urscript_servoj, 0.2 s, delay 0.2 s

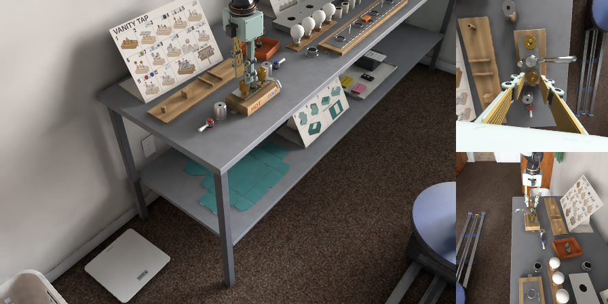R joints -31 54 74 0 52 -48, 846 491 942, 0 1 -100, -98 20 0, 44. Torso joints 151. Base. Camera -37 1519 1842, 50 -52 -69, -75 -66 -5
servoj([-0.5404, 0.9349, 1.2868, 0.0044, 0.9142, -0.8323])
rq_move(191)
set_torso([0.151])
set_base([0.000, 0.000, 0.0000])

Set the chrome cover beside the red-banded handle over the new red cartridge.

servoj([-0.5755, 0.9600, 1.1402, -0.0019, 1.0434, -0.8420])
rq_move(167)
set_base([0.000, 0.000, -0.0002])
